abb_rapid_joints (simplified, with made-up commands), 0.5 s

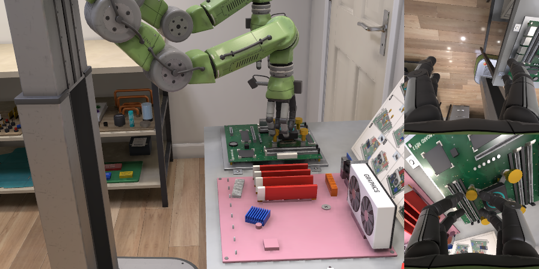R joints -28 8 21 75 132 129 91, 478 4 72, 3 -3 -100, 34 94 -2, 29, tips 18 -23 147, 18 22 147, -18 22 146, -18 -23 147. L joints 24 -12 52 77 71 -160 144, 435 356 168, 0 0 -100, 13 -99 0, 126, tips 18 74 147, 18 -74 147, -18 -74 147, -18 74 147. Torso joints 784. Base. Camera 368 -1186 588, -8 91 -41, 100 7 -4
T_ROB_R: MoveAbsJ [-28.1,7.9,20.9,74.6,131.6,128.9,91.2], v10, fine, tool0;
T_ROB_R: g_MoveTo 28.8;
T_ROB_R: Set_thumb [18.2,-22.5,146.7];
T_ROB_R: Set_index [18.4,22.3,146.8];
T_ROB_R: Set_middle [-18.4,21.9,146.2];
T_ROB_R: Set_ring [-18.4,-22.5,147.0];
T_ROB_L: MoveAbsJ [24.1,-12.5,52.4,77.1,71.0,-160.4,144.5], v10, fine, tool0;
T_ROB_L: g_MoveTo 126.1;
T_ROB_L: Set_thumb [18.4,74.0,146.6];
T_ROB_L: Set_index [18.4,-74.1,146.5];
T_ROB_L: Set_middle [-18.4,-74.1,146.5];
T_ROB_L: Set_ring [-18.4,74.1,146.5];
Set_torso [784.1];
Set_base [0.0,0.0,0.0];

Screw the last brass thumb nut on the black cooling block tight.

T_ROB_R: MoveAbsJ [-30.6,4.8,26.9,70.8,133.9,125.0,29.6], v50, fine, tool0;
T_ROB_R: g_MoveTo 28.6;
T_ROB_R: Set_thumb [18.2,-22.6,146.7];
T_ROB_R: Set_index [18.4,22.4,146.8];
T_ROB_R: Set_middle [-18.4,21.1,146.5];
T_ROB_R: Set_ring [-18.4,-22.4,147.0];
